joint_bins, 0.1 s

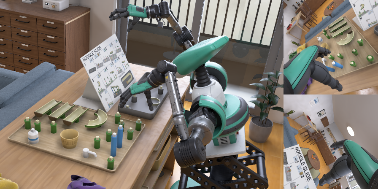R joints 150 43 -71 100 70 -73 24, 588 -97 415, 70 -6 -71, 63 51 58, 96, tips 15 -12 123, 23 106 124, 6 106 125, -10 40 66, -21 39 60. L joints 153 86 -74 131 103 -104 46, 397 289 206, 0 0 -100, -100 0 0, 96, tips 15 12 123, 21 -106 124, 4 -106 125, -13 -107 122, -28 -104 102. Torso joints 65. Base. Camera 155 1604 975, 15 -87 -47, -97 -22 9

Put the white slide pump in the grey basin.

126 118 126 115 137 115 140 255 128 128 128 128 128 128 128 128 128 128 128 128 128 128 128 128 128 128 128 128 128 128 255 128 128 128 128 128 128 128 128 128 128 128 128 128 128 128 128 128 128 128
